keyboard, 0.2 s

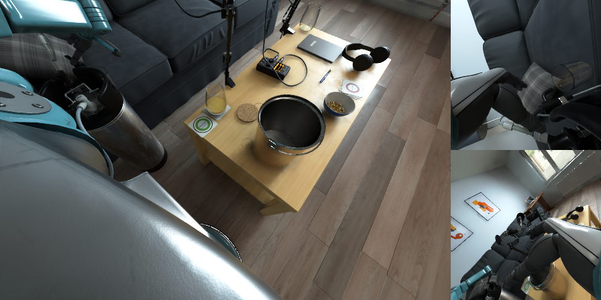R 344 94 48, -90 4 42, 43 3 90, 96, tips 15 -12 123, 21 106 124, 4 106 125. L -543 362 559, -77 57 -28, 34 1 -94, 90, tips 15 7 124, 21 -97 127, 4 -100 125. Camera 554, 0 91 42, 100 0 0

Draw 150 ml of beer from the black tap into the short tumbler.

L> a15 f1 s5
